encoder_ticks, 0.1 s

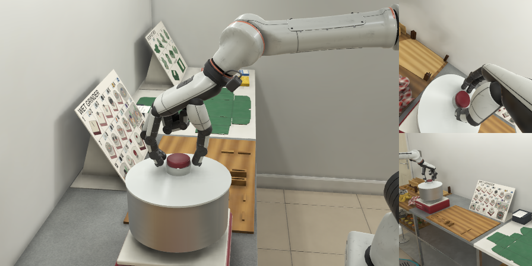R joints -13 -9 105 -17 54 -10, 576 137 1077, 1 0 -100, 98 18 1, 59, tips 21 25 177, 34 106 179, 9 105 178, -14 59 83, -31 57 75. Torso joints 398. Base. Camera 264 991 1541, 27 -87 -41, -95 -30 1
1896,1950,3243,1856,2663,1929,59,21,25,177,34,106,179,9,105,178,-14,59,83,-31,57,75,398,0,0,2048

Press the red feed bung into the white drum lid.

1896,1950,3243,1856,2663,1929,59,21,26,177,34,106,178,9,106,178,-14,58,90,-30,57,80,398,0,0,2048
